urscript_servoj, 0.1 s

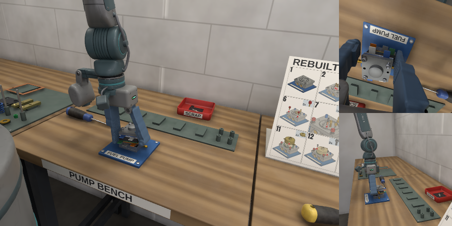R joints 16 35 134 -27 10 12, 393 -120 37, 0 -9 -100, 3 100 -9, 72. Torso joints 291. Base. Camera -52 -418 372, 85 30 -43, 36 -93 7
servoj([0.2764, 0.6114, 2.3432, -0.4717, 0.1785, 0.2151])
rq_move(51)
set_torso([0.291])
set_base([0.000, 0.000, 0.0000])

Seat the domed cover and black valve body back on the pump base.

servoj([0.2675, 0.6108, 2.3447, -0.5348, 0.1828, 0.2865])
set_base([0.000, 0.000, -0.0013])
